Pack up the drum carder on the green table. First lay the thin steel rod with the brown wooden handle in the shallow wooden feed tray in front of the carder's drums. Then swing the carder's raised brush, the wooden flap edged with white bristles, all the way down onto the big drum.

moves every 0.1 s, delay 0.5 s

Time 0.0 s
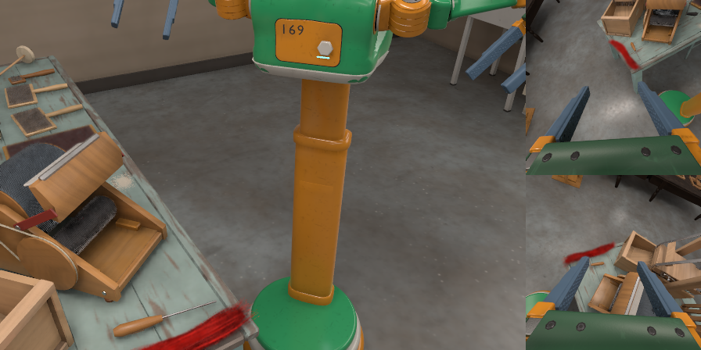C534 R444569467487565425404474494080e455551558 L582573420428565475483518597080e623553482

hold
R499502500 L500502500
R499506500e500506500 L500506500e500506500
R500511501e500512500 L499511500e500512500
R500516501e500517500 L499515501e500517500
R499521500e500520500 L500520501e500519501
R499525500e501522501 L500525500e500521501
R500526500e501523501 L499526500e500522501
R500524500e501522501 L499524500e500522501
R500522501e500522500 L500522501e500522500
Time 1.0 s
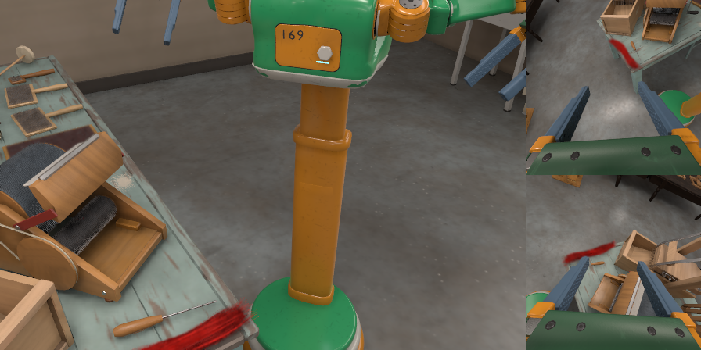C534 R444572467487565425404474494080e455553558 L582577420428565475483518597080e623555482

R499521501e499521500 L500520501e500521500
R499520500e500519500 L499519500e500520500
R500520500e500519500 L499520500e500520499
R500519500e500520500 L500519500e500520500
R500521500e500521500 L500521500e500520500
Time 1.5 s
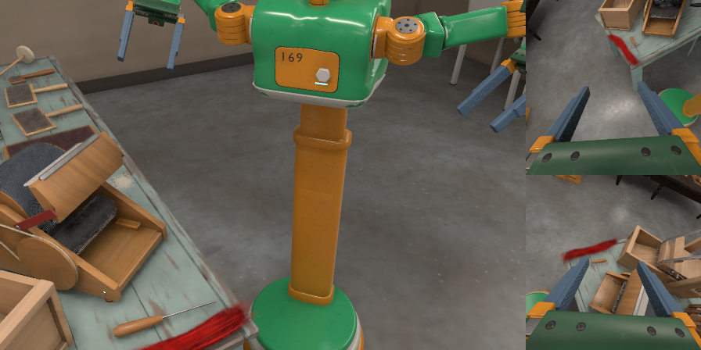C534 R444587467487565425404474494080e455568559 L582591420428565475483518597080e623569483

R499522501e500522500 L500522501e500521500
R499521501e500521500 L499521501e500521500
R499521500e500520500 L499520500e500521500
R500521500e500520500 L500520500e500520500
R500521500e500520500 L500520500e500520500
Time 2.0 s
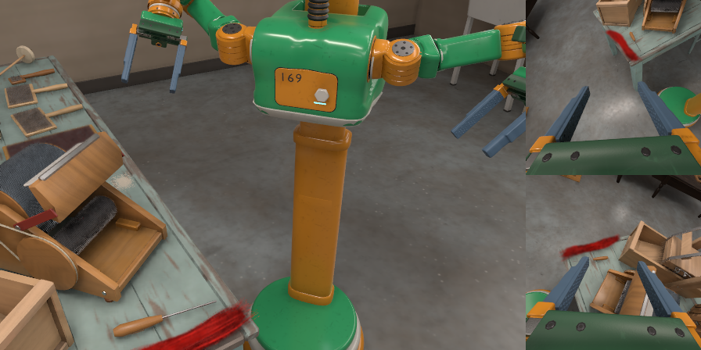C534 R444598467487565425404474494080e455579559 L582602420428565475483518597080e623580482

R500519500e500520500 L500519500e500520500
R499520501e500521500 L499521500e500521500
R499520501e499520500 L499520501e500521500
R500517500e499518499 L499516501e500519499
R500510500e499513498 L500510500e500515498
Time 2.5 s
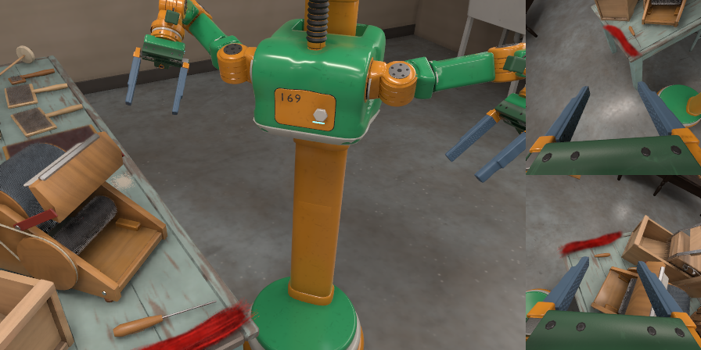C534 R444610467487565425404474494080e455590559 L582614420428565475483518597080e623592483

R500505500e499507499 L500505500e499508498
hold
hold
R495507496498500497464
R490514490495499493500
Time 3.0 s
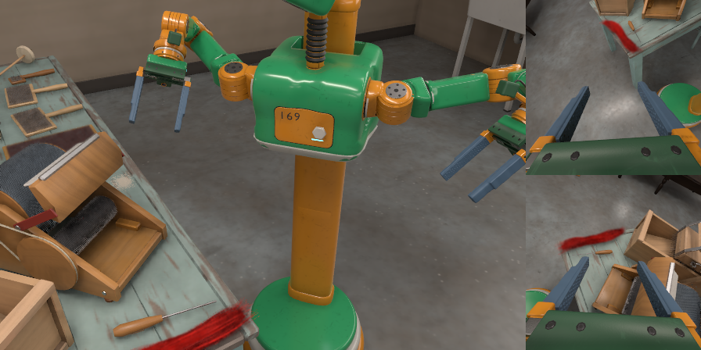C534 R444618467487565425404474494080e455599559 L582622420428565475483518597080e623601482

R486521485493499490500
R483528483491499488500
R485534483490501488500
R488539483489502488500
R493541484488504488500
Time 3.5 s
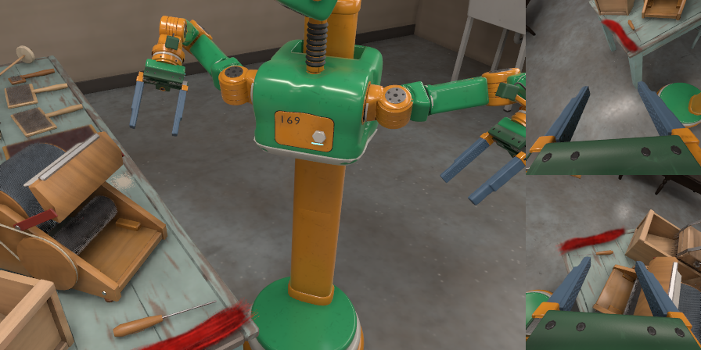C534 R442622465491563423403479494052e453603558 L583623420428565475483518597080e623603482

R497543483487506488500
R501544481489509489500
R504542480492511490500
R503536482496512493500e469483464
R499531483499512495500
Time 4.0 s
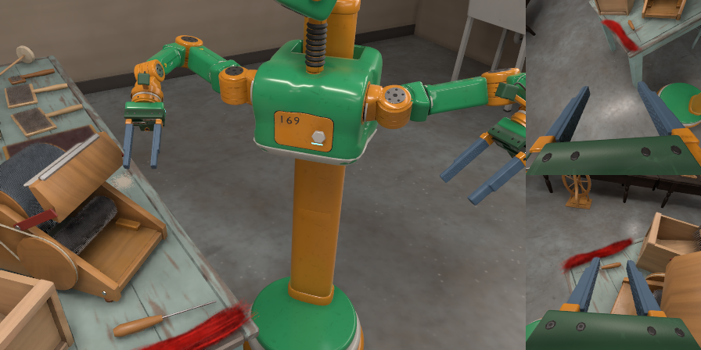C534 R436638456503549413400499496044e450610557 L582623420428565475483518597080e623603482

R496528483502513495500
R497525480504515496500
R498525477507516496500
R501523475509517496500
R504520474510517497500
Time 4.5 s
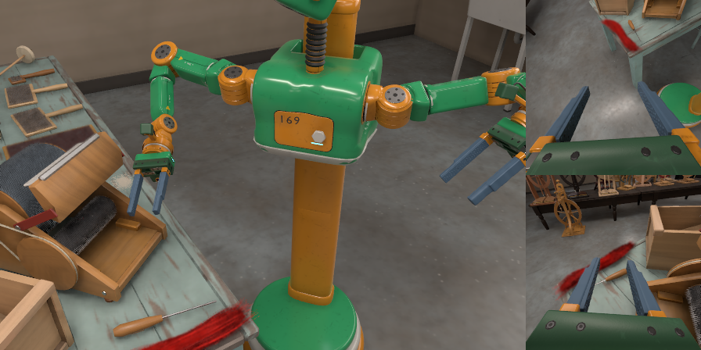C534 R437659445494534406402517512044e439611546 L582623420428565475483518597080e623602482

R506519479510516497500
R506519484510516497500
R506517488509516497500
R507517492509516497500
R507516493509516498500
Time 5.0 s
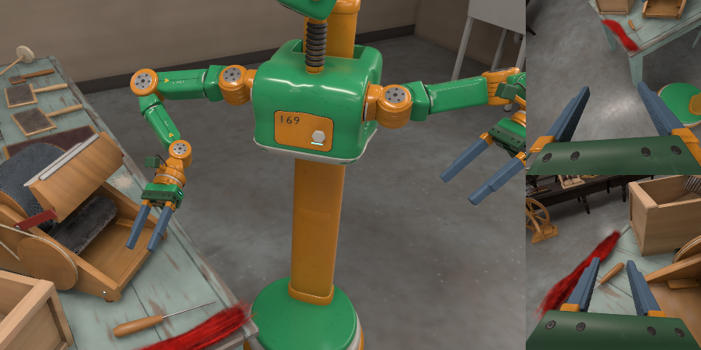C534 R436671432471544415411521541044e429620523 L582623420428565475483518597080e623602482

R508515494509516498500
R509514496508515497500
R510514496508515497500e524506467
R510513497508515498500e525504469
R510510499507514499500
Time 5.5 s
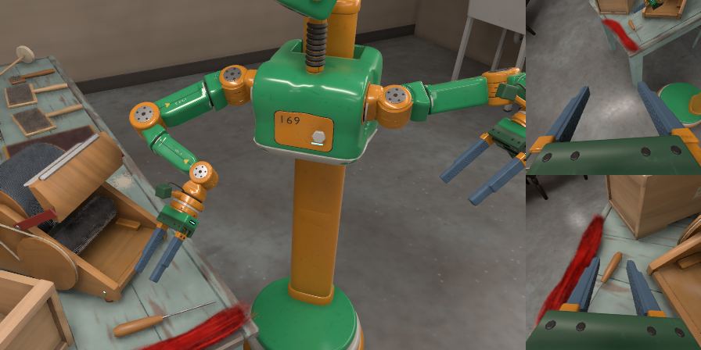C534 R439681424451559437429515569044e433630498 L582623420428565475483518597080e623602482

R509508500506511499500
R507506500504508498500
R503503501502504499500
R500501501
hold
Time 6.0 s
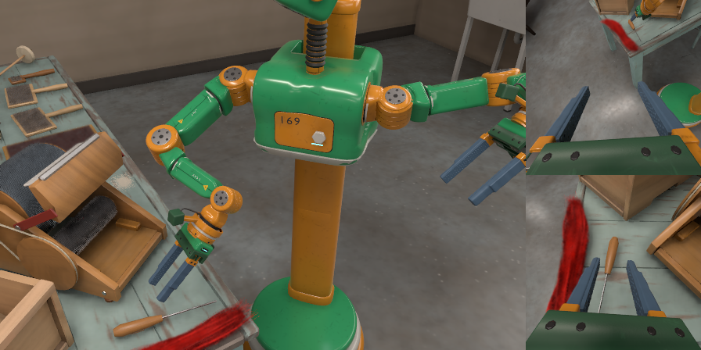C534 R444689421438569464453504588044e445635479 L582623420428565475483518597080e623603482

hold
hold
hold
R499500502
hold
hold
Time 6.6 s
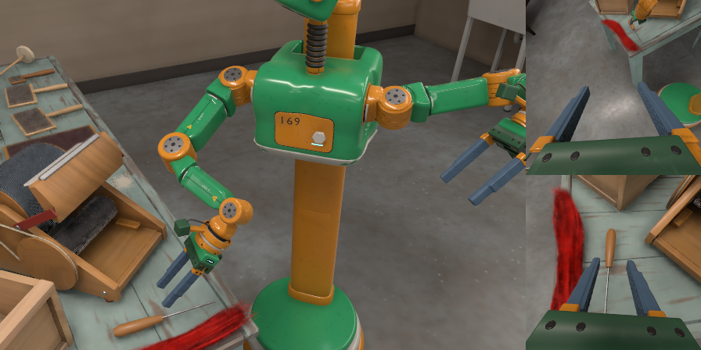C534 R447691421435572474462499593044e453637473 L582623420428565475483518597080e623603482

hold
R493505497
R487511494
R483515492
R481518490
R483517492499499499500
R487514494
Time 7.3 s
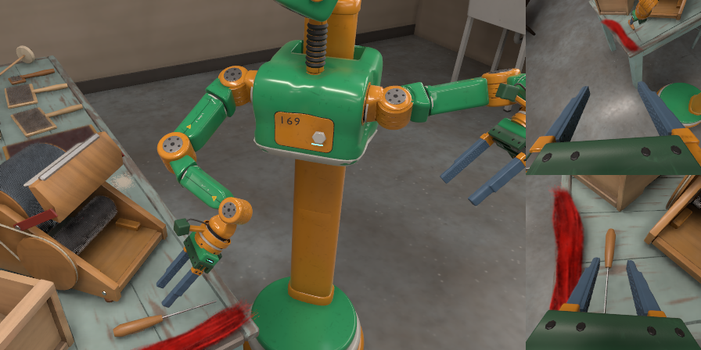C534 R447691421435572474462499593044e452637474 L582623420428565475483518597080e623603482

R490512496
R491511497
R492511497
R493510498
R496506500
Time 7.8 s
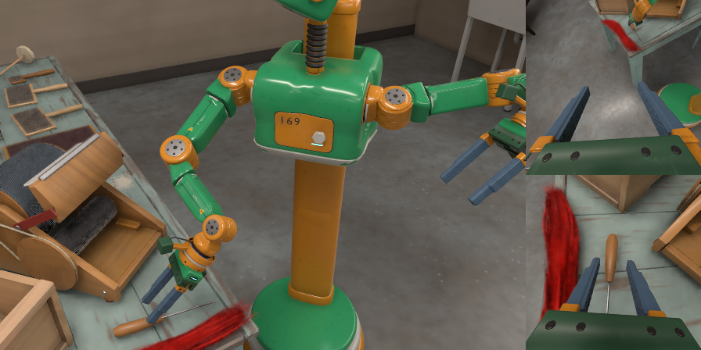C534 R438699416435572474462500593044e453639474 L582623420428565475483518597080e623603482

hold
hold
hold
R500500500500500500460
R500500500500500500460
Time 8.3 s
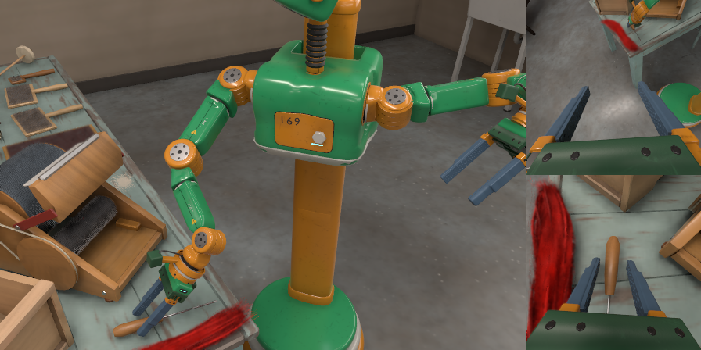C534 R433705414436572473462500592044e456641473 L582623420428565475483518597080e623603482

R500499501500500500462
hold
hold
R499500501
R499494502
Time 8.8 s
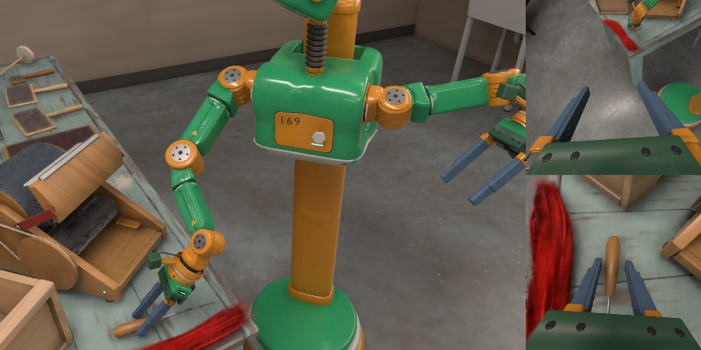C534 R433706414436572473462500592021e456641473 L582623420428565475483518597080e623603482

R499484505500499500500
R497472509
R494461514500499500500
R490462523500497501500
R486470535500495501500
R482482544501494501500
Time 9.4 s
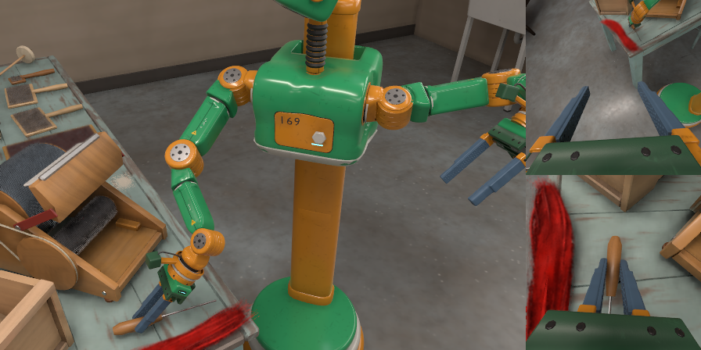C534 R433704414436572473461500592020e453640474 L582623420428565475483518597080e623603482

R480493549501493501500
R481500550501493500500
R482502548501494500500
R484502541501495501500
R488501531501496501500
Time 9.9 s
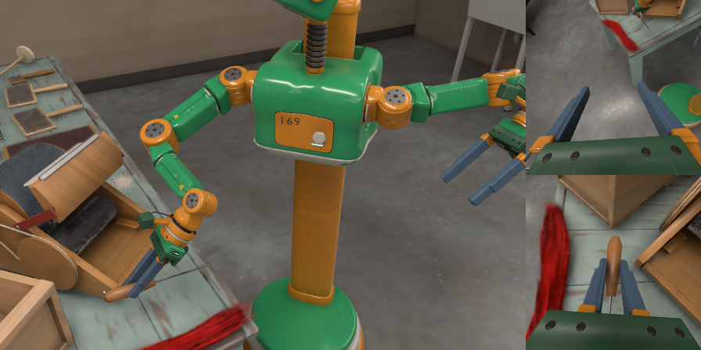C534 R429687424438572469456501590020e440632485 L582623420428565476483517597080e623603482

R493501520501497500500
R497501509
hold
hold
hold
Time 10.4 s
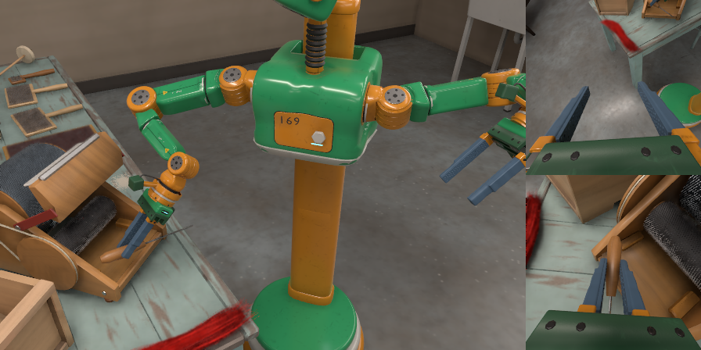C534 R420686450442571461444500583020e429624515 L582623420428565475483518597080e623603482

R492504504
R484509507
R479513509
R479514508
R484514507
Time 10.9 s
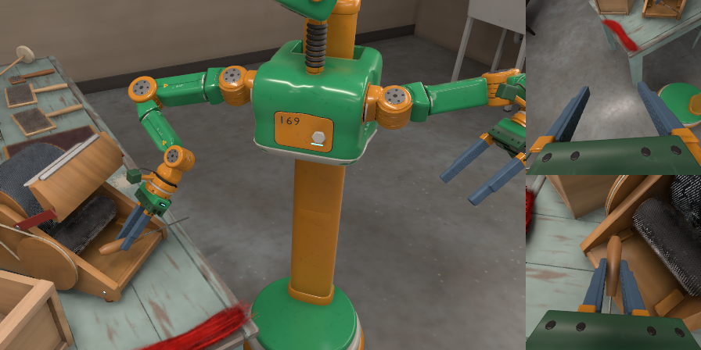C534 R418686454443572460442500582020e429623518 L582623420428565475483518597080e623603482

R492512504
R497511502
R499510501
R499506501
hold
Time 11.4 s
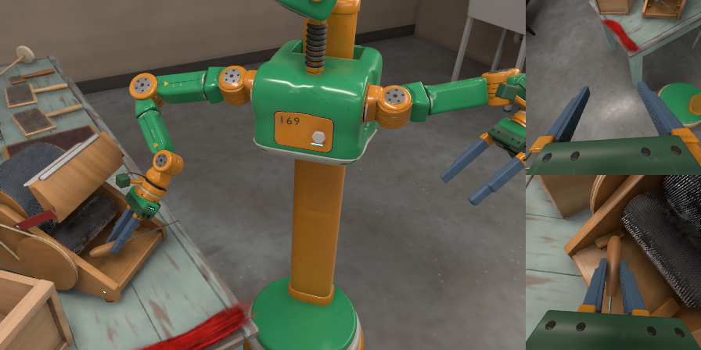C534 R410691457443572460442500582020e429622521 L582623420428565475483518597080e623603482

hold
hold
hold
R501500501500500500522
hold
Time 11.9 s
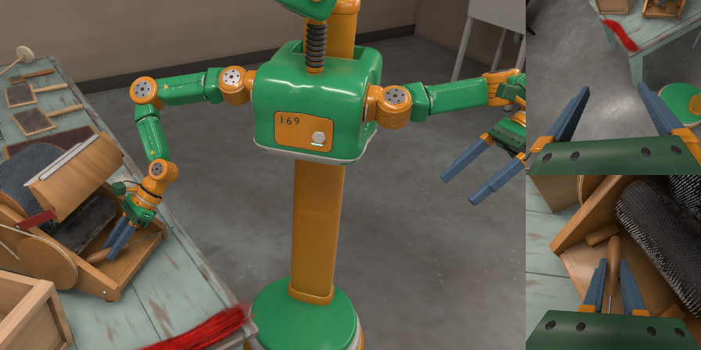C534 R407697457443572460442500582020e429624520 L582623420428565475483518597080e623603482

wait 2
R500499501
R504492504
R509482507
R513473511499503500500
R513467512498506499500
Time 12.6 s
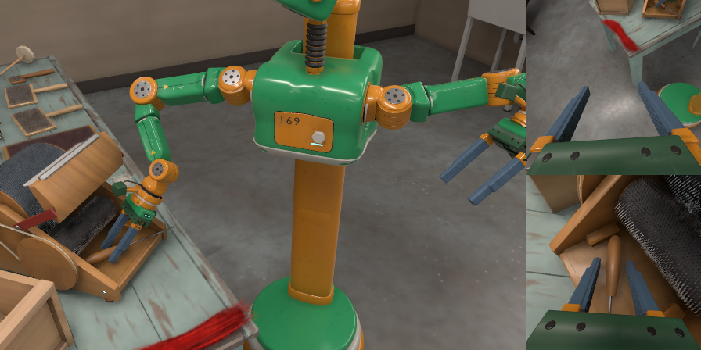C534 R408697458443572460442500582042e429624520 L582623420428565475483518597080e623603482

R506471508496511498500
R498479503495515497500
R495484501495517497500
R494484501495517497500
R494484501495517497500
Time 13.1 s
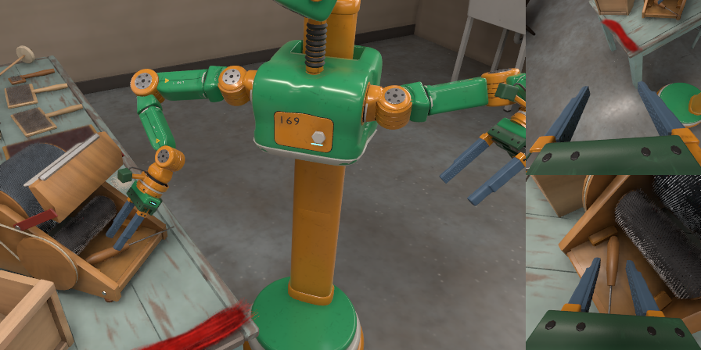C534 R412688461442572461445501584042e430620524 L582623420428565475483518597080e623603482

R495484501495517497500
R496485501495517497500
R495485501494517497500
R495485501495516498500
R496487501496514498500
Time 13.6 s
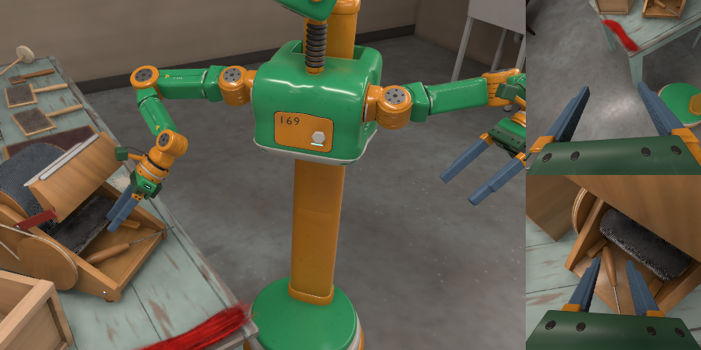C534 R411677462437572472471511595042e429618524 L582623420428565475483518597080e623603482

R497489501496511498500e499496492
R498493501497508499500
R499496501
hold
R500500501500500500500
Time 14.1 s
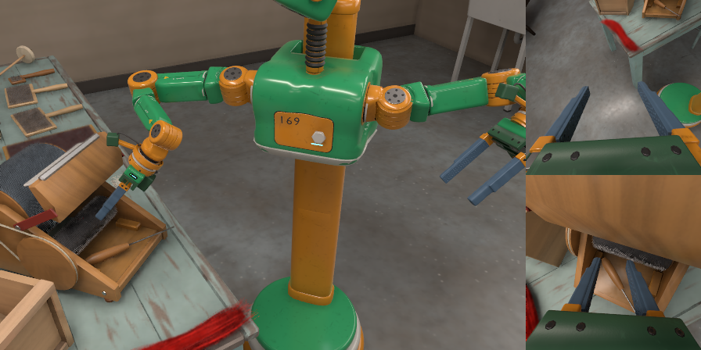C534 R408668462434574486503521598042e429619518 L582623420428565475483518597080e623603482

hold
R499499502
R494495504
R489490505500499500500
R487484506
R488481505
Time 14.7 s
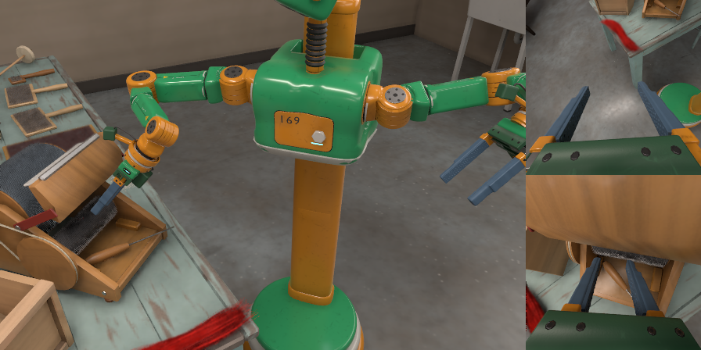C534 R408666462434575490513524596042e428618516 L582623420428565475483518597080e623602482

R488480505
R486479505
R483479506
R482481507
R483484507
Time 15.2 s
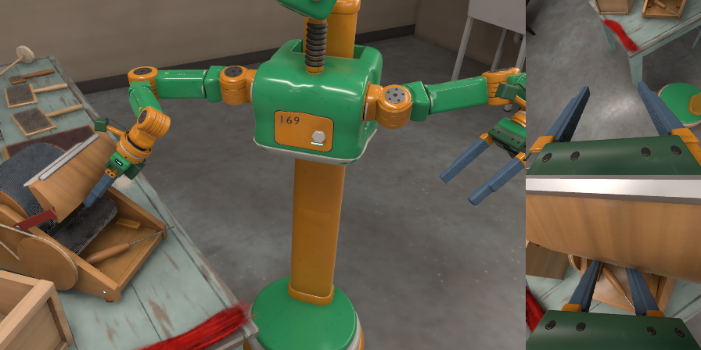C534 R403661464435575489512524596042e429616519 L582623420428565475483518597080e623602482

R483487506
R485490506
R489492505
R493496504
hold
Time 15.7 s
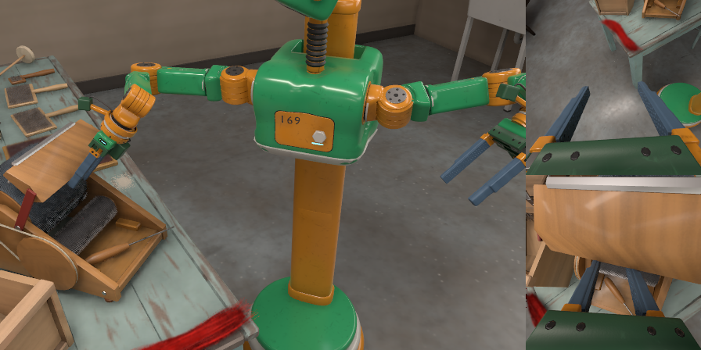C534 R395649467435575490512524596042e429614523 L582623420428565475483517597080e623602482

hold
R497498502
hold
R498497502500499501538
R505494502500497501500
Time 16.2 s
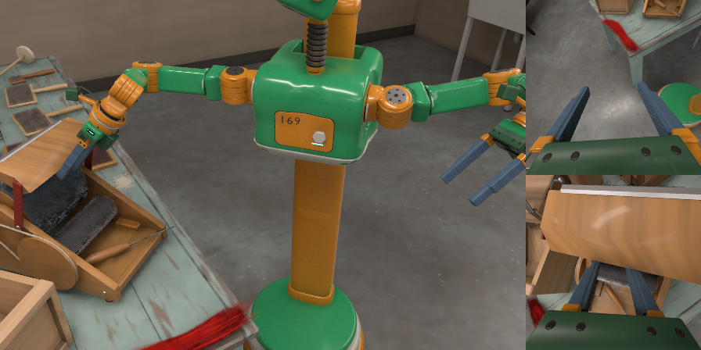C534 R391646468435575490512524596042e429613524 L583623420428565475483517597080e623602482

R514491502501495501500
R527488502503492501500
R535486499504490502500
R538486497504490502500
R536487497504490501500 L500501499
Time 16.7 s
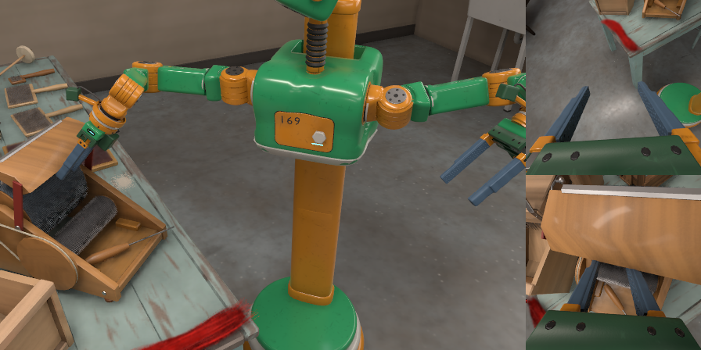C534 R392646467435575489511524596055e429613524 L582623420428565475483517597080e623602482

R527490498503492500500e499491492 Le499500500
R519493499502494500500e501488497
R514494501501496500500e502488499
Re501493501
R502499501
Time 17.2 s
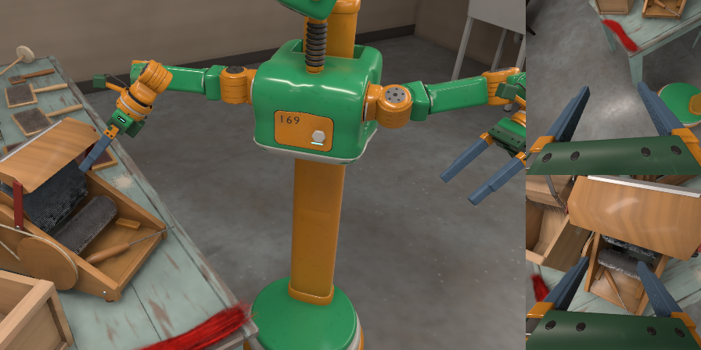C534 R408638468434573482495520598080e429612523 L582623420428565475483518597080e623602482

hold
hold
hold
hold
hold
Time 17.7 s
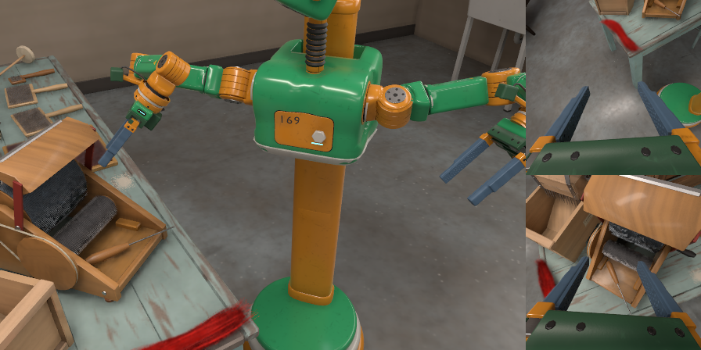C534 R415635467436573479487517598080e429608521 L582623420428565475483518597080e623602482

hold
hold
hold
hold
hold
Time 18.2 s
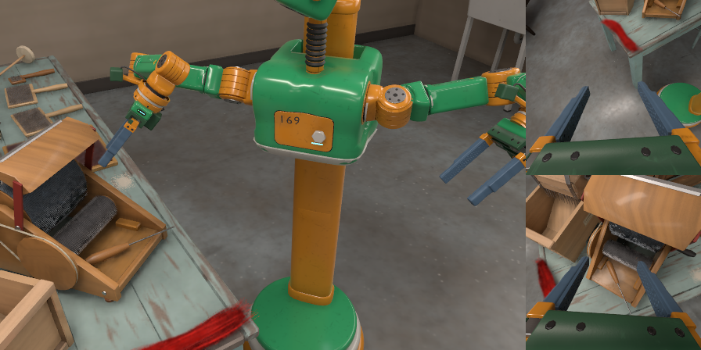C534 R415635467436574479487517598080e429607521 L582623420428565475483518597080e623602482

hold
hold
hold
hold
hold
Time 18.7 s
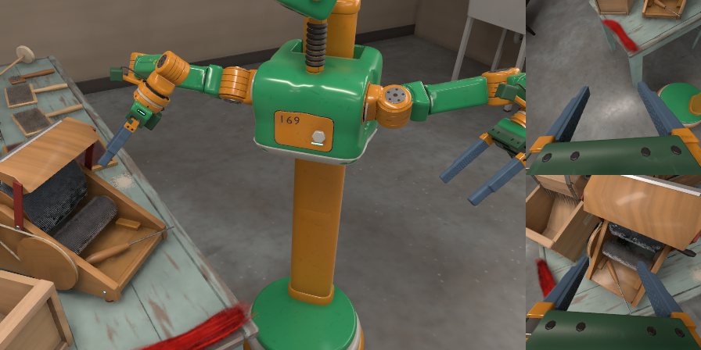C534 R415635467436574479487517598080e429607521 L582623420428565475483518597080e623602482

done
